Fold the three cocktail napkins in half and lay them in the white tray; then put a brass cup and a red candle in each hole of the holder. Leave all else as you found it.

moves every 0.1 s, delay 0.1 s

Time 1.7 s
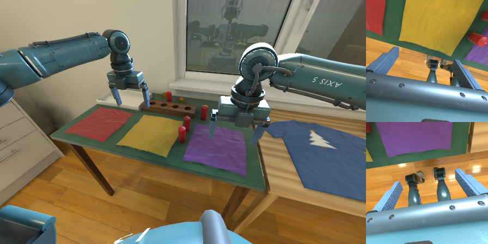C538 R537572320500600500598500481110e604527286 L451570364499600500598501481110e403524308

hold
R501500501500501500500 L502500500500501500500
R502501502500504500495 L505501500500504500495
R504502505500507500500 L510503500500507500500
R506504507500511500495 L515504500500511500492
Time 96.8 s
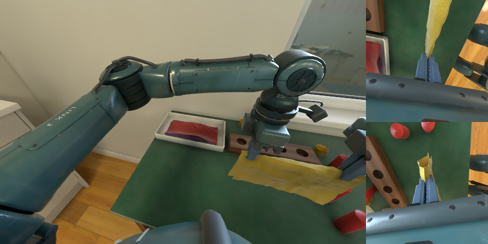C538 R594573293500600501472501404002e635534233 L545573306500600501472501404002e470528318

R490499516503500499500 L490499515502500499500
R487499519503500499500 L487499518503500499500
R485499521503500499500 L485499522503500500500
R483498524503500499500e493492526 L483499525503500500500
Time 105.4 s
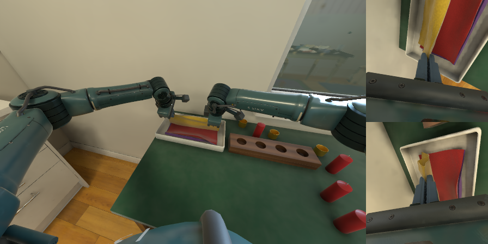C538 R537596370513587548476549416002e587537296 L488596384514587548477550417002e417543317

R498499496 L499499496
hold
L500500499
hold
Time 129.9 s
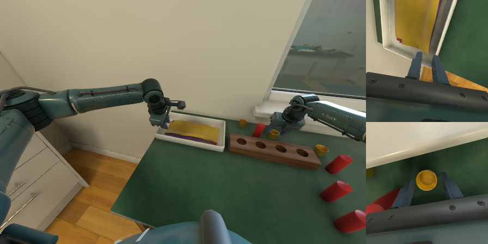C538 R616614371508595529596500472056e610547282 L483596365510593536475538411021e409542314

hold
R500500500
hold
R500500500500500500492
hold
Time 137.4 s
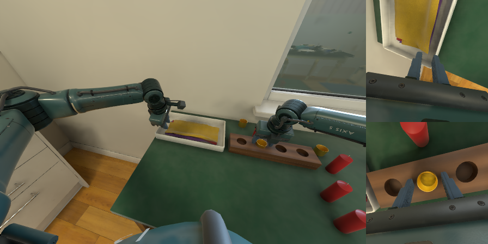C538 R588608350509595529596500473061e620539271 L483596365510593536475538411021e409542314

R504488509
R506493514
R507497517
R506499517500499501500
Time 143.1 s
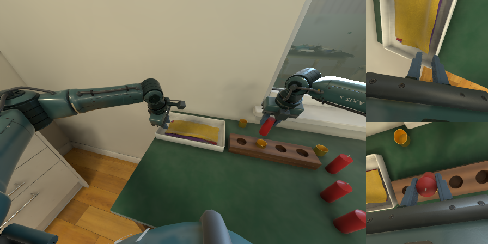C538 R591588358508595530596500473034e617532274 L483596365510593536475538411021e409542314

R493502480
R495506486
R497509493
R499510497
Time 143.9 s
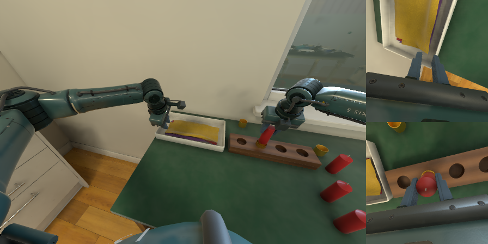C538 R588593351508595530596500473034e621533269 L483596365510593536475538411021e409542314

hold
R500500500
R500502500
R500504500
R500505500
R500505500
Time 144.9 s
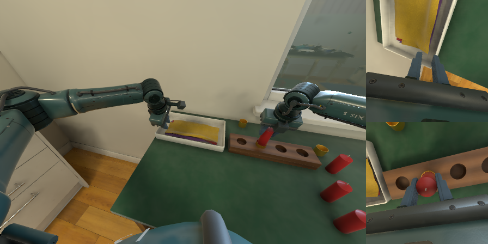C538 R588596351508595530596500473034e621535269 L483596365510593536475538411021e409542314

R500505500
R500504500
R500504500
R500504500
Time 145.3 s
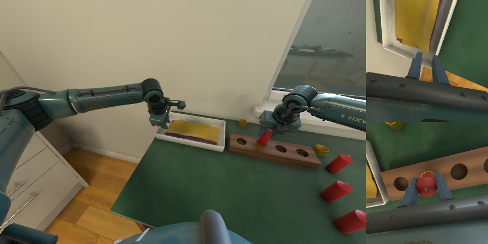C538 R588598351508595530596500473034e621535269 L483596365510593536475538411021e409542314

R500505500
R500504500
R500505500500500499500
R500504500
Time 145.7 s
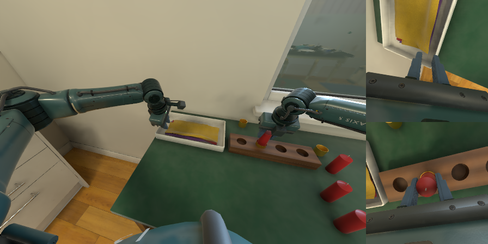C538 R588600351508595530596500473034e621536270 L483596365510593536475538411021e409542314

R500505500
R500504500
R500505500
R500505500
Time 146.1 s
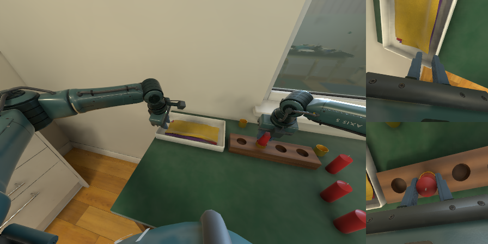C538 R588601351509595530596500473034e621537270 L483596365510593536475538411021e409542314

R500506500
R500500500
hold
hold
hold
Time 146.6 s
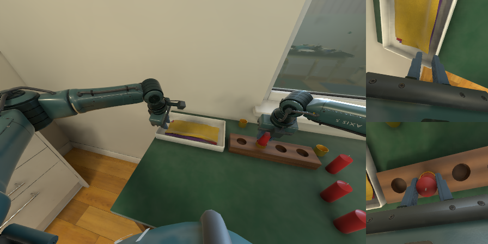C538 R588601351509595530596500473034e621537270 L483596365510593536475538411021e409542314

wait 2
R500502500
R500504500
R500505500
R500507500
hold
R501508500
hold
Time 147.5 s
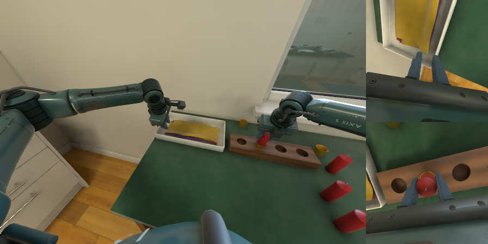C538 R588602351509595530596500473034e621537270 L483596366510593536475538411021e409542314

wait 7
R500502500
R501503500500500500514
R500504500
hold
hold
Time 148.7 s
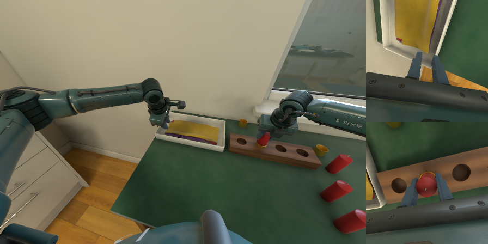C538 R588601351509595531596500473034e621537270 L483596366510593536475538411021e409542314

hold
hold
hold
hold
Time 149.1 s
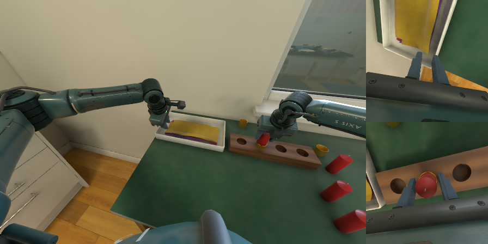C538 R588602351509595530596500473048e621537270 L483596365510593536475538411021e409542314

hold
hold
R501498502
R502495505501500500507
R503492510
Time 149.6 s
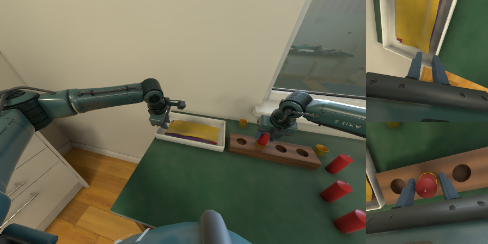C538 R589602352509595531596500473051e621537270 L483596365510593536475538411021e409542314

R503489513502500500510
R504487517503500500500
R506487520504500499500
R506489522505500499500
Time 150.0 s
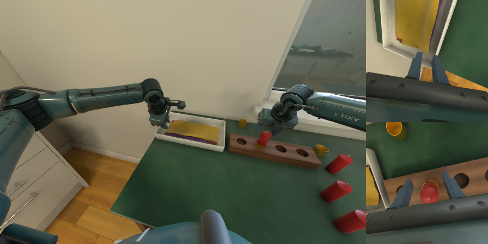C538 R590597358509593534596500473061e619536273 L483596365510593536475538411021e409542314

R505491523505500499500
R502494523505500498500
R497497524506500498500
R492501523505500499500
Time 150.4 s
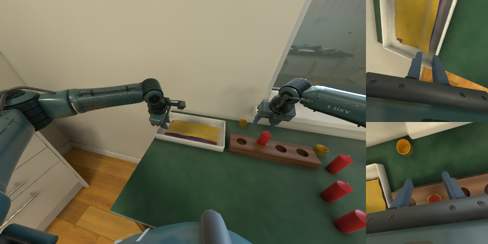C538 R591594368511590541596500473061e615536277 L483596365510593536475538411021e409542314

R489504522505500499500
R487505522505500499500
R487505522505500498500
R488506521504500498500
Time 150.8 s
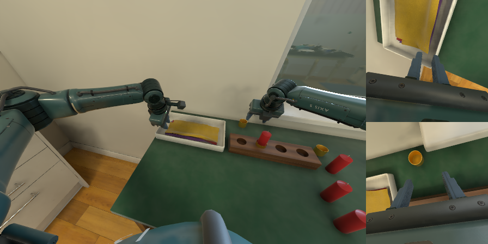C538 R586596377513587547596500473061e609538283 L483596365510593536475538411021e409542314

R489508520504500499500
R493511518503500500500
R497514516
R501516513
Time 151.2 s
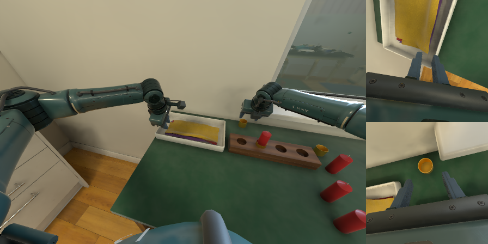C538 R583600385514585551596500473061e602541288 L483596365510593536475538411021e409542314

R502516511
R502512507
R501507505
R500503502
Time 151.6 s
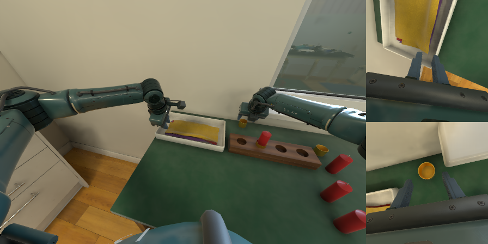C538 R584605388514585551596501473061e599544290 L483596365510593536475538411021e409542314

R500501501
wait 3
R501502501
R501504502500500500497
R501505503
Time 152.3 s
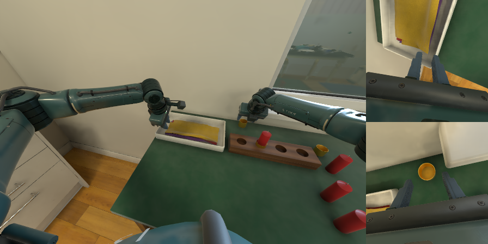C538 R584606389514585551596500473061e599545290 L483596365510593536475538411021e409542314

R501505503
R501505503501500499500
R501505503
R501505503
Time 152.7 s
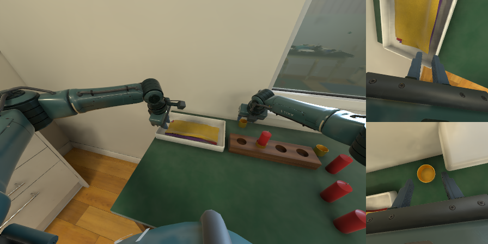C538 R585608390514585551596500473058e597546291 L483596365510593536475538411021e409542314

R501505503
R501505503
R501505503500501500500
R501505503500501500497
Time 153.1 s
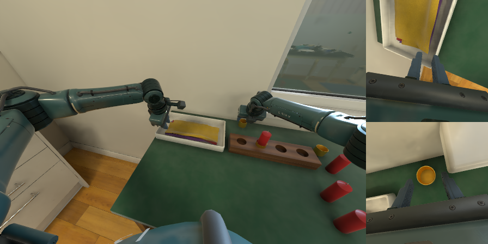C538 R585610391514585551596500473058e595548292 L483596365510593536475538411021e409542314

R501505503
R501505504
R501505504
R501505503
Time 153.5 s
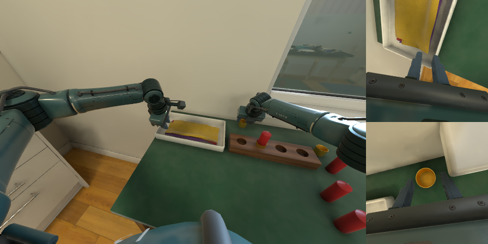C538 R586612393515585551596500472055e593549293 L483596365510593536475538411021e409542314

R501505503
R501505503
R501505503
R500504502
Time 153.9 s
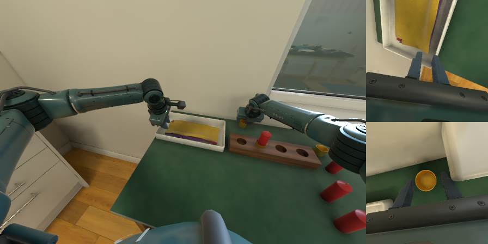C538 R586614394515585551596500472055e591551294 L483596365510593536475538411021e409542314

hold
R500500500
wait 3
R500500500500500500491
R499500500
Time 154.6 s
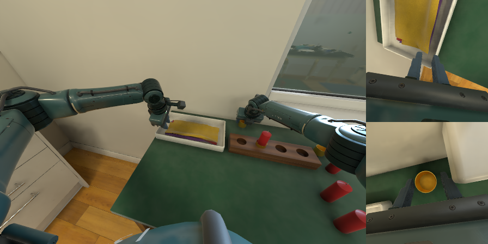C538 R586615394515585551596500472055e590551294 L483596365510593536475538411021e409542314

hold
R499500500500500500492
hold
R500500500500500500492
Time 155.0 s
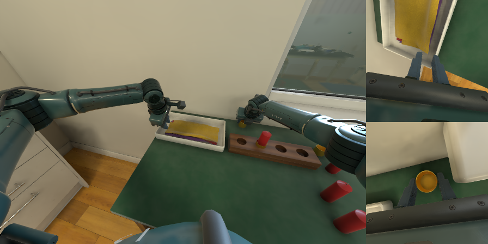C538 R586615394515585551596500472041e590551294 L483596365510593536475538411021e409542314

hold
R500500500500500500492
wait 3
R499497499
R498493496
R498487493
R496483490
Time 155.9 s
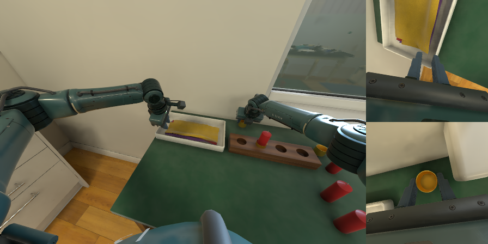C538 R585613393515585551596500472040e593549293 L483596365510593536475538411021e409542314

R495479488
R492478485
R490479483
R487482481
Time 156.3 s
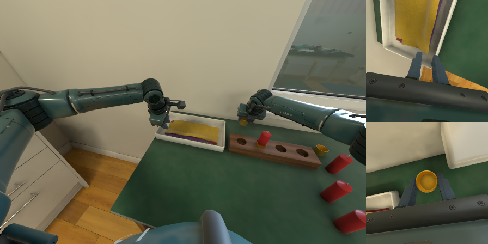C538 R583606389515584551596500472040e598545290 L483596365510593536475538411021e409542314

R485485480
R485488479
R486491477
R488494476
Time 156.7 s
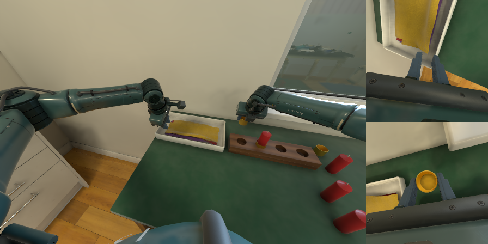C538 R576599379515584551596500472040e605539286 L483596365510593536475538411021e409542314

R489497473
R490499472
R492500472e511492490
R492500472e511495490
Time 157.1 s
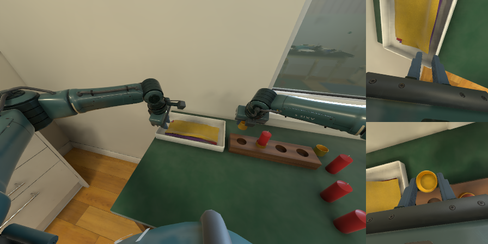C538 R572598370515585551596500472040e609538282 L483596365510593536475538411021e409542314

R492501472e510496490
R492502473e509500491
R496508480e506504494
R498510489e502504498
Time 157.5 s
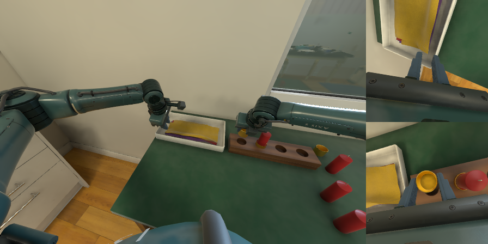C539 R569599357514585551596500472040e614537278 L483596365510593536475538411021e409542314

R500512496
R500509499500499499500
R501505500
R500502500500500500500
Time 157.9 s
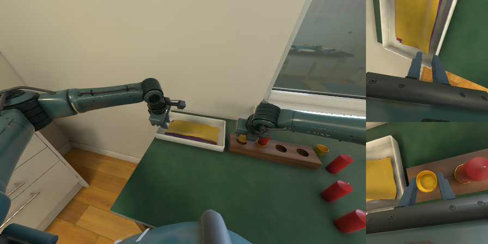C538 R569603355515585551596500473040e614538278 L483596365510593536475538411021e409542314

R500500500
hold
hold
R500501500
R500502500
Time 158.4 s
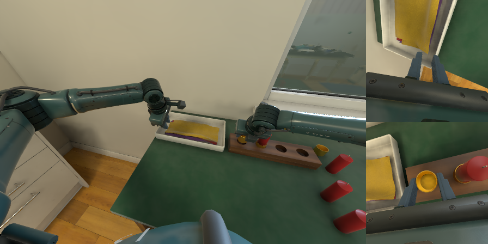C538 R569603355515585551596500473040e614538278 L483596365510593536475538411021e409542314

R499503500
R499503500
hold
hold
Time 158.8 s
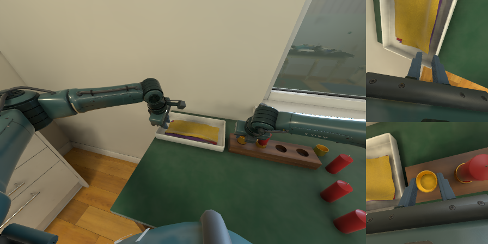C538 R568604355515585551596500473040e614539278 L483596365510593536475538411021e409542314

hold
R500500501
hold
R499502501
R499502500
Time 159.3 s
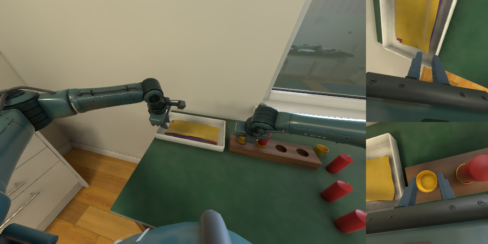C538 R568605355515585551596500473040e614539278 L483596365510593536475538411021e409542314

R500503500
R500503500
R500503500
R500503500
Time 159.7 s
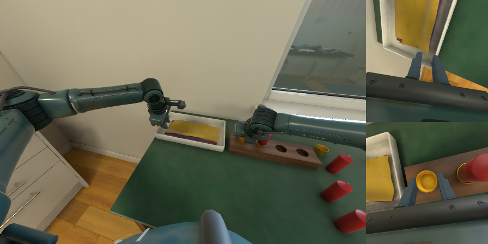C538 R568606355515585551596500473040e614539278 L483596365510593536475538411021e409542314

R500503500
R500503500
R500502500
R500502499
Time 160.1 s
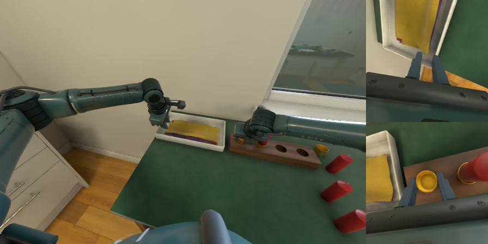C538 R568607356515585551596500473040e614540278 L483596365510593536475538411021e409542314

R500503500
R500503500
R500502500
hold
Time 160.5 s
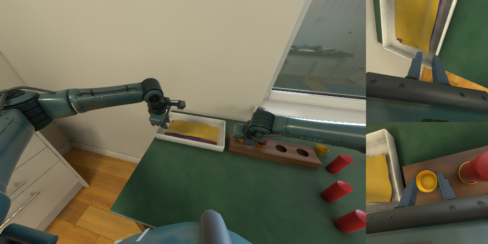C538 R568608355515585551596500473040e613540279 L483596365510593536475538411021e409542314

hold
hold
R500500500500500500510
hold
hold
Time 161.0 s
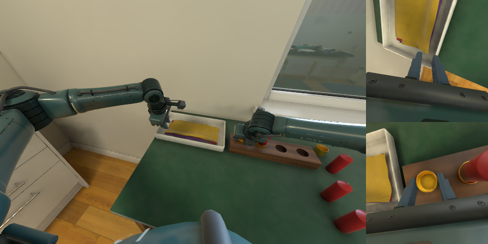C538 R568609355515585551596500473050e613541279 L483596365510593536475538411021e409542314

R500500500
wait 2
R499496497
R499490494500500500503
R498483490
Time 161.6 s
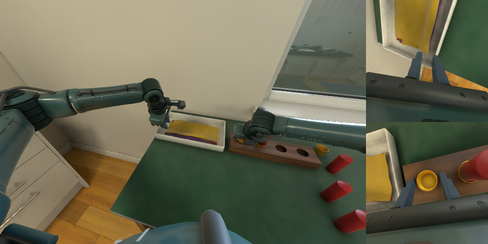C538 R568608355515585551596500473050e614540278 L483596365510593536475538411021e409542314

R497479487500500500503
R499475483
R504473480498501500504
R512476476494502502500
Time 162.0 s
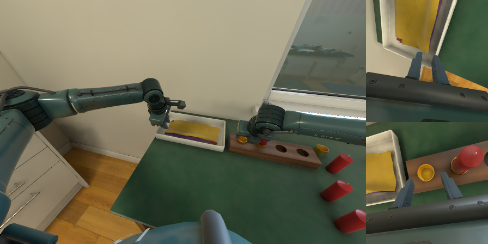C538 R568597348515585551596500472060e618535274 L483596365510593536475538411021e409542314

R519482475490503503504
R526486475488504504500
R529488475488505504500
R532490478489505504500
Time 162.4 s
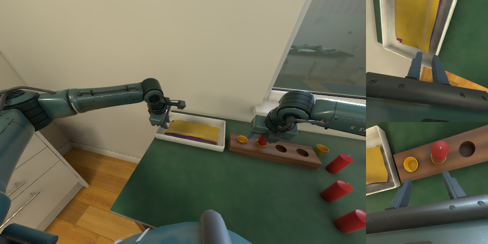C538 R576591338513591538595500468064e622532267 L483596365510593536475538411021e409542314

R534492482490505504500
R537496486492506503500
R538498490493507503503e509499481
R539499493494507503500e507500484
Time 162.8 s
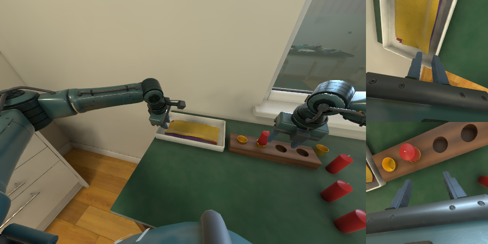C538 R593588331510597524591501459067e629532255 L483596365510593536475538411021e409542314

R540500495494507503500e506499485
R540501495494507503500
R540500495495507503500
R540500495495507503500
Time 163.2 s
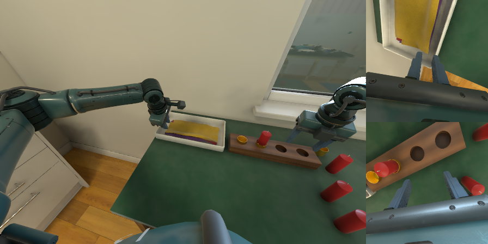C538 R609588328507599515587501450067e631532249 L483596365510593536475538411021e409542314

R540501494494507503500
R540500495494507503500
R540500495495507503500
R539501495495507503500
